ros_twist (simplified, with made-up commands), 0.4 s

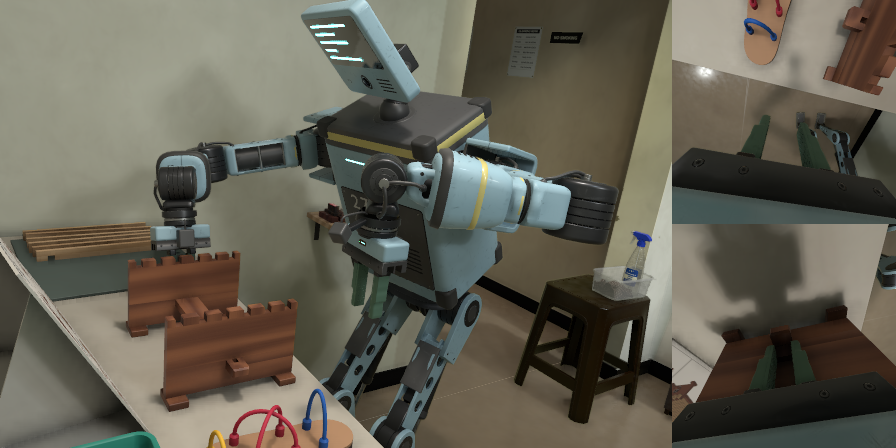R 573 -111 80, 7 27 -96, -98 21 -1, 21. L 482 314 182, 0 -1 -100, -20 -98 1, 39. Base. Camera 1124 866 546, -68 -68 -27, -72 68 10

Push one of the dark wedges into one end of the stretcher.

right_twist: {linear: {x: 0.002, y: 0.001, z: 0.007}, angular: {x: 0.02, y: -0.02, z: 0.00}}
right_gripper: {position: 0.036}
left_twist: {linear: {x: 0.000, y: 0.000, z: 0.000}, angular: {x: 0.00, y: 0.00, z: 0.00}}
left_gripper: {position: 0.039}
cmd_vel: {linear: {x: 0.000, y: 0.000}, angular: {z: 0.000}}
